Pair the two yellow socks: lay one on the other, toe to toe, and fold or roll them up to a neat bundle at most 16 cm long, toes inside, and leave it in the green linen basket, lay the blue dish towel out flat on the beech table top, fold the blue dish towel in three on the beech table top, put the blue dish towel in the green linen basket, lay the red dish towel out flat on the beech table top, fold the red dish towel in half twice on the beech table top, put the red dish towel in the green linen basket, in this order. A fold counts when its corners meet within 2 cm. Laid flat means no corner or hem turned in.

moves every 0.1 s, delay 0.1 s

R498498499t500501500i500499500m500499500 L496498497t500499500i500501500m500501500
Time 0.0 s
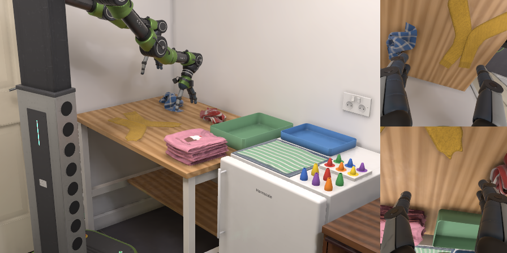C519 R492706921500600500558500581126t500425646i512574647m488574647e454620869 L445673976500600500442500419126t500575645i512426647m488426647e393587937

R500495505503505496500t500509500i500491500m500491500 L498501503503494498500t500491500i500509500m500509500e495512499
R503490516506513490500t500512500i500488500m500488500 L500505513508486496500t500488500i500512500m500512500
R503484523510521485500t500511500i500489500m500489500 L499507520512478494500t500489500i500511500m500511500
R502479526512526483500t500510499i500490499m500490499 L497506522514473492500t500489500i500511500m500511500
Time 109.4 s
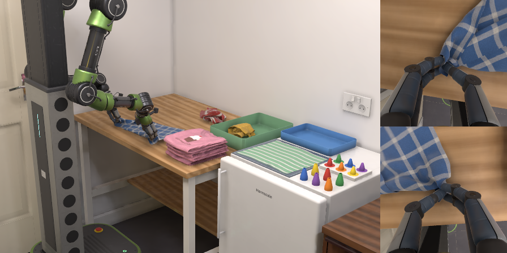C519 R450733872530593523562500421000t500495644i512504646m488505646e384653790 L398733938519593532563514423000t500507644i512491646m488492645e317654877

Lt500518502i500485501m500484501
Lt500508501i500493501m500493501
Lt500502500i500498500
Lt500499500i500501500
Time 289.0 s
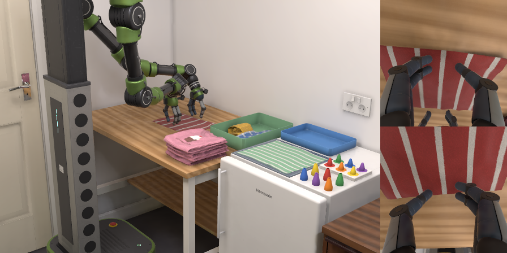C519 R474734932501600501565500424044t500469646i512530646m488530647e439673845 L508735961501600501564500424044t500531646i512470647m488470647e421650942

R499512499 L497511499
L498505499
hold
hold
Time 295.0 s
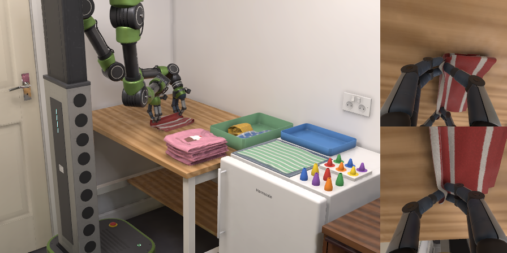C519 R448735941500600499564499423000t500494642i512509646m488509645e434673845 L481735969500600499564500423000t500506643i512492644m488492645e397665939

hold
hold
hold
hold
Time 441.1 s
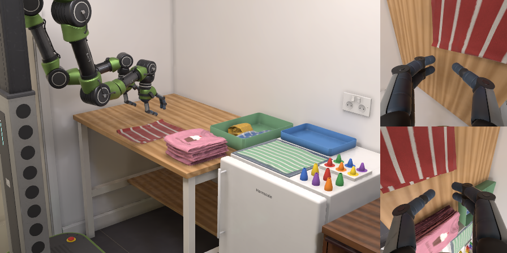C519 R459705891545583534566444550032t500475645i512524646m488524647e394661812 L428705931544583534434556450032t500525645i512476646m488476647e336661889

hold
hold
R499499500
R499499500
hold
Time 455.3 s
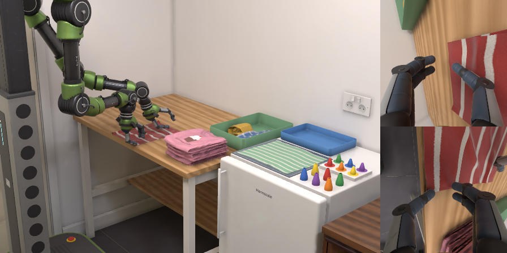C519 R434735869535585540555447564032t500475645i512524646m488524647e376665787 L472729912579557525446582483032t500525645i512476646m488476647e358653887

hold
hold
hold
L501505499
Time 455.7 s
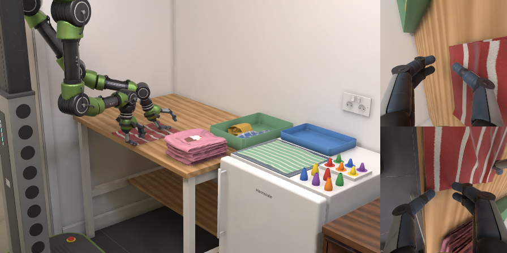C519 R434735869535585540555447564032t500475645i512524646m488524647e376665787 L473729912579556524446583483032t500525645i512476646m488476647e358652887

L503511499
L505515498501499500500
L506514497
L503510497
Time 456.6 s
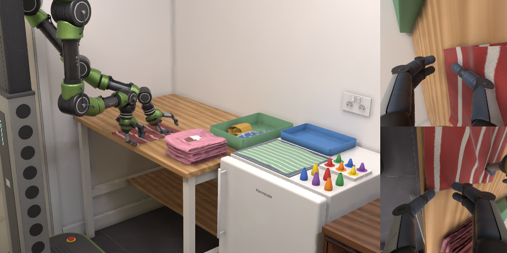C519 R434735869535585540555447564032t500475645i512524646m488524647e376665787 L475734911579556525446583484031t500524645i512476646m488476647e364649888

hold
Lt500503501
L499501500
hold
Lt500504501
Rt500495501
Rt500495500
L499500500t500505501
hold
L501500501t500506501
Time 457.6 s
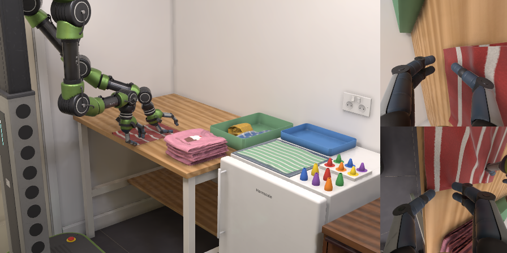C519 R433735869535585540555447564032t500475645i512524646m488524647e376665787 L475734911579556525446583483031t500524645i512476646m488476647e365649888

L503500502
L505500504
L507500506
L508500507t500505501
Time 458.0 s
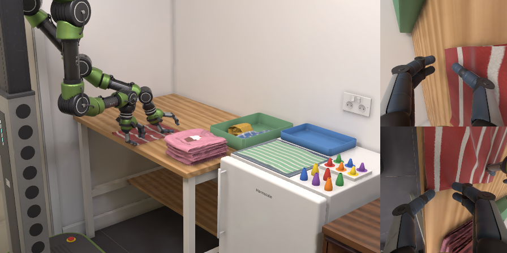C519 R433735869535584540555446564032t500475645i512524646m488524647e376665787 L476734912579556525446583483032t500525645i512476646m488476647e367647888

L509500507
L508500507500501498500
L508500507499502497500
L506500507499504495500
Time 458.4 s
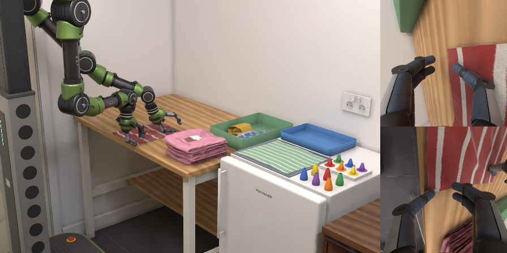C519 R434735869535584540555446564032t500475645i512524646m488524647e376665787 L479734914580555524447583484033t500525645i512476646m488476647e372643890

L505500506499505493500
Rt500496502 L502500504499504494500
L501500503
hold
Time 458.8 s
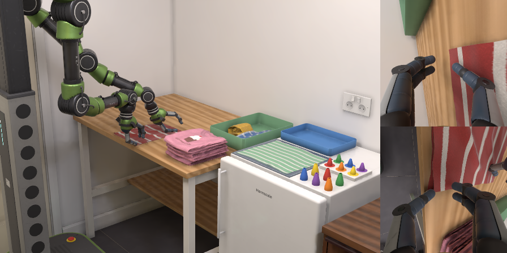C519 R433735869535584540555446564032t500475646i512524646m488524647e376665787 L481734915584551520451586484033t500526645i512476646m488476647e373642892

hold
Rt500495501
Lt500503501
hold
hold
Rt500495500
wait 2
Rt500495501
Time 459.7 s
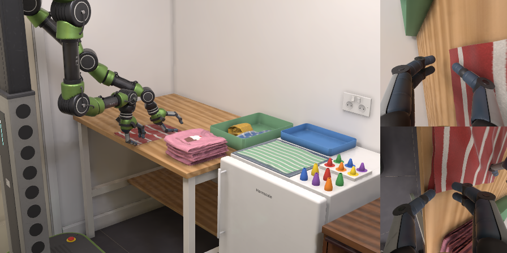C519 R434735869535584540555446564032t500475645i512524646m488524647e376665787 L481734915584551519451586484033t500526646i512476646m488476647e373642892

hold
Rt500495501
Lt500503501
R498500499 L498499500
R498497499 L495490500
R498493499 L492479500
R498490499 L488469500t500501501
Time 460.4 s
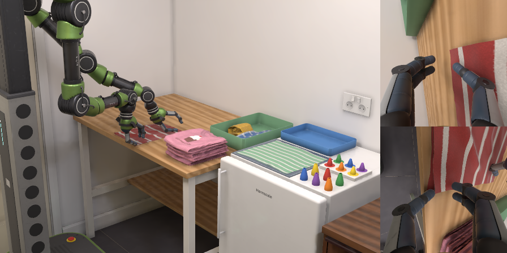C519 R434735869535585540555447564035t500472646i512524646m488524647e376665787 L480732915584551519451586484035t500528646i512476646m488476647e368646891

R498488499t500498501 L477468500500498501500t500498499
R498489500t500503500 L460474502499495505500t500497499
R498490500t500504499 L445482503499493507500
R498491500t500504499 L436488504498493509500
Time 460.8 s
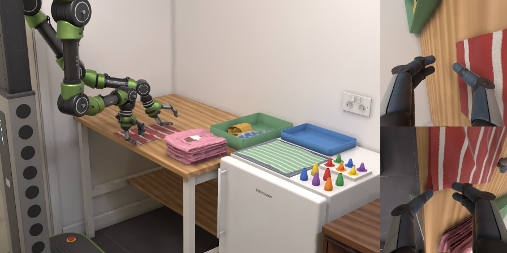C519 R433731869535585540555447564034t500473646i512524646m488524647e376665786 L468723916580556523447583481033t500526646i512476646m488476647e353655888

R499491501 L432491504498492509500
R498491501 L431491505498492509500
R498492501 L431492504498492509500
R497492500 L431493503498492509500
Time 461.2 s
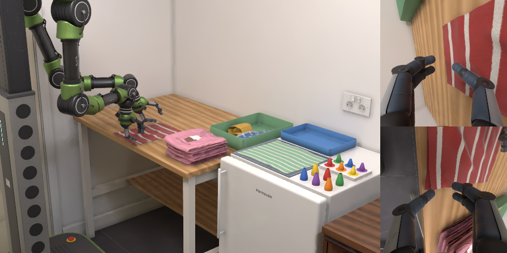C519 R433728869535585540555447565032t500474645i512524646m488524647e376664786 L446720917572564528441577475033t500525646i512476646m488476647e335662885

R497492500501501500500 L431496498498493509500
R496491501502502498500 L433500491498494509500
R495491501504502497500 L434504484497495509500
R494491502504503496500 L435507479497496508500
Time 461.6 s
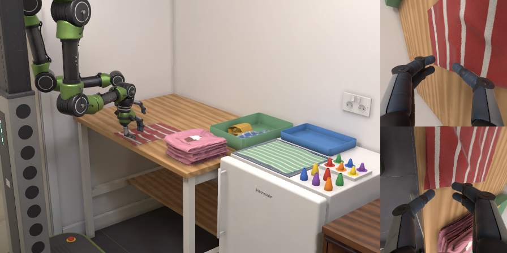C519 R432726869537583541555445563032t500474645i512524646m488524647e375664784 L427720915564571530436571469033t500525646i512476646m488476647e319665881

R493492502505503496500 L435508477497497508500
R493492502505503496500 L436509476497497507500
R494493502504503497500 L447507479497497506500
L466505486
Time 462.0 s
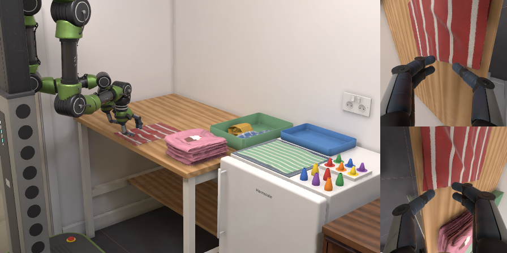C519 R430723870542580544555439558032t500474645i512524646m488524647e373664781 L406723908557577530432564465033t500525646i512476646m488476647e303664877

hold
hold
hold
hold
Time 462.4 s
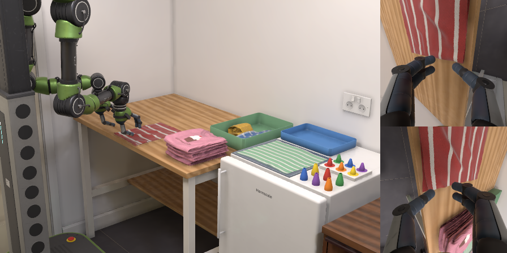C519 R430723870542579544555439557032t500474645i512524646m488524647e373664781 L403724907556578529431563463033t500525646i512476646m488476647e300664876

R498515496500497500500t500496500i500505500m500504500 L495514497499503502500t500504500i500496500m500496500
R497528493499495501500t500487500i500513500m500513500 L492526494499505503500t500513500i500487500m500488500
R497528493t500485500i500516500m500515500 L492526495t500515500i500484500m500485500
R498517496499497501500i500512500 L495516496
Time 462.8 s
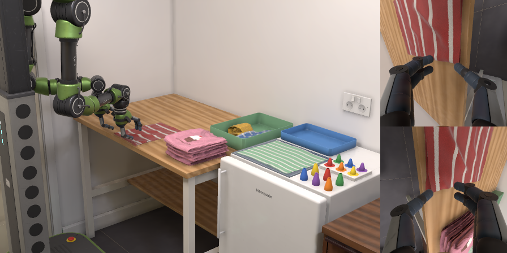C519 R429729869540580545553440559051t500465646i512533646m488533647e373664780 L401730905555579527429561465051t500535646i512467647m488467647e300664876

Li500493500
hold
Lt500501500
R499502499 L498502499499501500500
R499514496499498500500 L496514497499503501500
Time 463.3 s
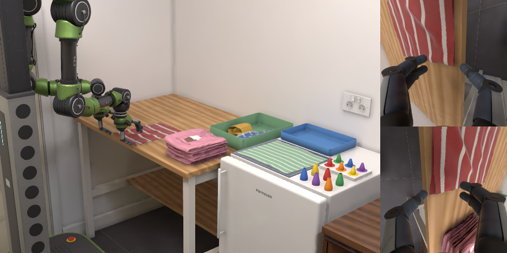C519 R429731869539580545553440560063t500459645i512539646m488539647e373664781 L401731905555580526428561466063t500541646i512460647m488461647e300664876

R498527494499496501500 L494526496499504502500
R498531494499496501500 L494529496499504502500
R498527496 L495526497
R499521498 L497521498
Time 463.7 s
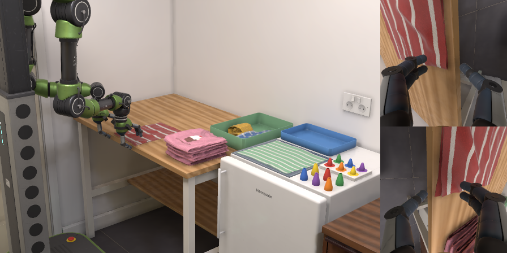C519 R429739867537581546551441563063t500459645i512539646m488539647e373664781 L399739904554581523426559468063t500541646i512460647m488461647e301664876

R499517498 L498517498
R499512499 L499512499
R499506499
hold
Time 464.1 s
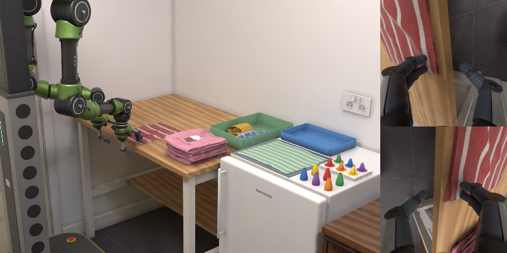C519 R429744867537581546551441563063t500459645i512539646m488540647e374664782 L399744904554581523426559468063t500541646i512460647m488461647e302664877

hold
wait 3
R499501500 L499501499
L499502499
hold
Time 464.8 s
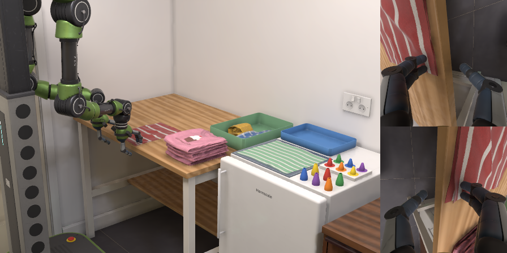C519 R429745867537581546551441563064t500459645i512540646m488541647e374664782 L399745904554581523426559468064t500541646i512460647m488460646e302664877

hold
L500501500i500501500
R500501500 L500501500
Li500502500
Rm500498500
hold
Ri500499501
L500502500m500502501
hold
Li500503501
Ri500499500m500497500
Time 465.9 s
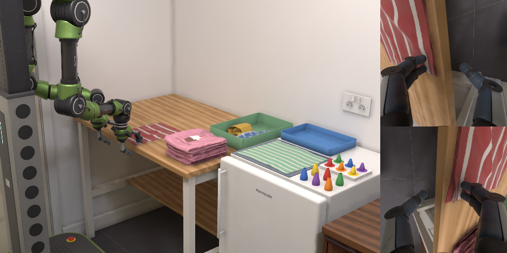C519 R428745867537581546551441563064t500459645i512541647m488541647e374664782 L399745904555581523426559468065t500541646i512459647m488459647e302664877

Li500503500m500503500
Li500503500
hold
Lm500503500
R500502500m500497500
hold
Lm500504500
hold
Ri500498499m500496500 Li500503500m500504499
hold
hold
Lm500504500
hold
hold
Ri500499501
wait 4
Rt500505500i500495500m500494500 L499501499500500501500t500495500i500506500m500506500
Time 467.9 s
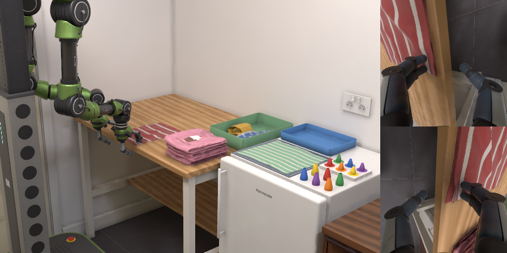C519 R429745867537580546551441563064t500459645i512540647m488540646e374664782 L399745904555581523426559468064t500541646i512460647m488460646e302664877

R499501499500500499500m500495500 L499501499501500500500i500505500
R498501498501500499500t500505500i500495500 L498501498501500499500t500495500m500505500
R497501498502500498500t500505500i500495500m500495500 L498501497501500498500t500495500i500505500m500505500
R496500497502500498500t500505500 L497501497501500498500t500495500
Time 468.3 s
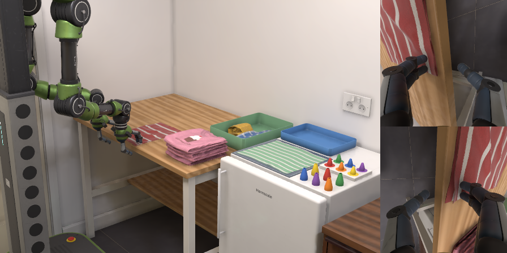C519 R428745867538579547550439562057t500465646i512539647m488539646e373664781 L399745903556580524427561469057t500535646i512461647m488461646e300664877

R495500497502499498500t500505500i500495500m500499500 L497500497501500497500t500495500i500501500m500505500
R496500498503500498500t500505500i500495500 L497500497501500497500t500495500m500505500
R496500498503500498500t500505500i500495500m500501500 L497500496502500497500t500495500m500505500
R496499498503500498500t500505500i500495500 L497499496502500497500t500494500m500505500
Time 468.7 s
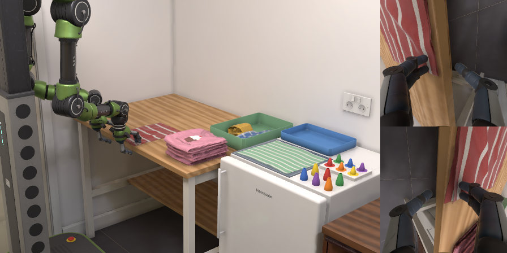C519 R427745867540577550548436560050t500470646i512536647m488538647e372664779 L398745903558577525429563470050t500530646i512462647m488464647e298664876

R496499498503500498500t500505500i500495500 L497499496502500497500t500494500m500499500
R496498498503500497500t500505500i500495500 L497499497501500496500t500494500m500499500
R496498498503500497500t500505500i500494500 L497498497501500496500t500494500i500499500
R496498498503500497500t500505500i500494500 L497498497501500496500t500494500
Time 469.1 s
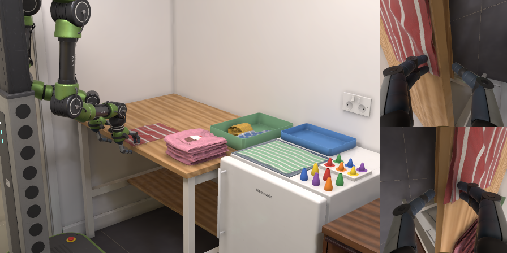C519 R426744866542574553546432558041t500477646i512532647m488539647e371663776 L397744901561574526432567471042t500522646i512462647m488464647e295663876

R496498498503500497500t500505500i500494499 L497498497502500496500t500494500
R496498498503500498500t500505500i500494499 L498498497502500496500t500494500
R496498498503500498500t500505500i500494500 L497498497502500496500t500494500
R496499498503500498500t500505500i500495500 L497498496502500496500t500494500
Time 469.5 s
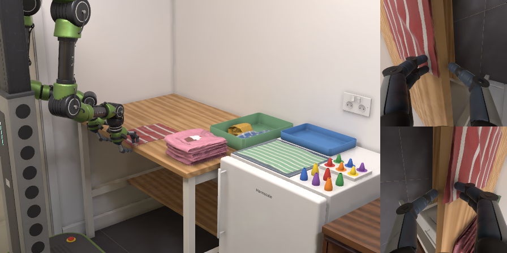C519 R425744866544571555545430556033t500482646i512527647m488539647e370663774 L397744901564571528434570472036t500516646i512461647m488464647e293663876

R496499498503500497500t500505500i500495500 L497498496t500494500
R496498498503500497500t500505500i500494500 L497498497501500496500t500494500
R496498498503499497500t500505500i500494500 L497498497501500496500t500494500
R496498498504500498500t500505500i500494500 L497498497502500496500t500499500i500501500m500501500
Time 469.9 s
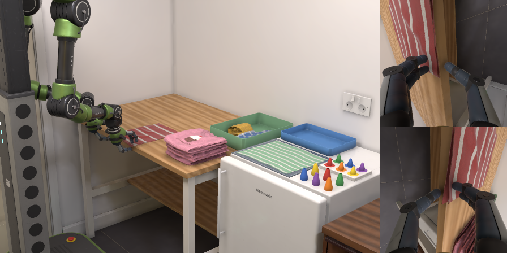C519 R424743865546568557542427553026t500488646i512523647m488539647e369662771 L396743900567568529437573473029t500509646i512461647m488464647e290662876

R496498498504500498500t500505500i500494499 L497498496502500496500t500493496i500508499m500507499
R496498498503500498500t500505500i500493499 L497498497t500498500i500503500m500503500
Rt500505500i500493499 Lt500498500i500505500m500505500
R498500499t500505500 Li500505500m500504500
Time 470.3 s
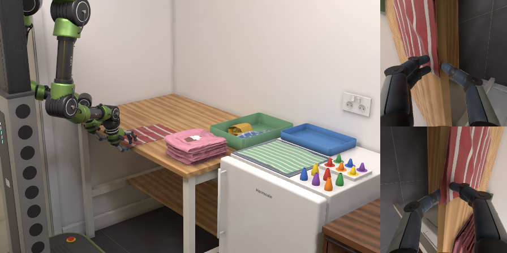C519 R423742865548565559541424551017t500494646i512517647m488539647e368661769 L395743899569566530440575474022t500505645i512465646m488468646e288661876

R499502499t500505500i500494500 Li500505500m500505500
Li500505500m500505500
R500503499t500501499i500498499 Li500505500m500505500
Rt500511494i500489496m500490499 Li500505500m500504500
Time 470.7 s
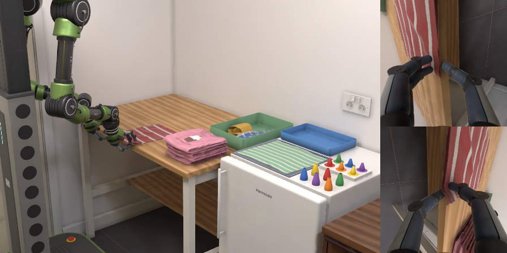C519 R423742865548565560540424550013t500498646i512517648m488539647e368661768 L395743899569565530440576474016t500505645i512471646m488473646e288661876

Rt500522486i500479491m500479496 Li500505500m500504500
R500502500t500529478i500471486m500472493 Li500505500m500504500
Rt500524482i500470486m500478494 Li500505500m500504500
Rt500517488i500472488m500488497 Li500505500m500504500
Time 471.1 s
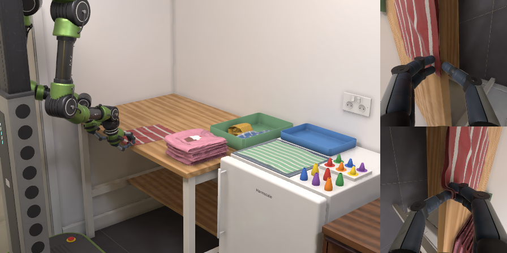C519 R423742865548564560540423550000t500509639i512517647m488522644e368661769 L395743899569565530440576474011t500505645i512477646m488478646e288661876

Rm500489497 Lt500496500i500504500m500504500
Rt500517488i500471488 Li500505500m500504500
Rt500517487i500470487m500487496 Li500504500m500504500
Rt500518486i500469486 Li500505500m500505500
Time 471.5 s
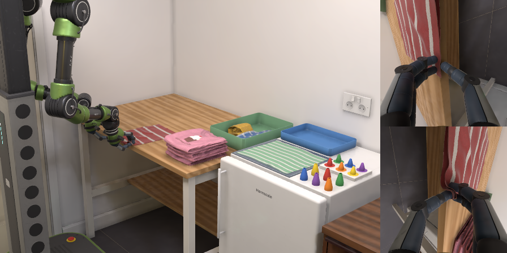C519 R423742865548564560540423550000t500509639i512518647m488522644e368661769 L395742899569565530440576474003t500502645i512481647m488482647e288661876

Rm500486496 Li500505500m500505500
Li500506500m500505500
Li500506500m500506500
L499501499500500500500i500507499m500507499
Li500503499m500507499
Lt500492496i500509497m500509497
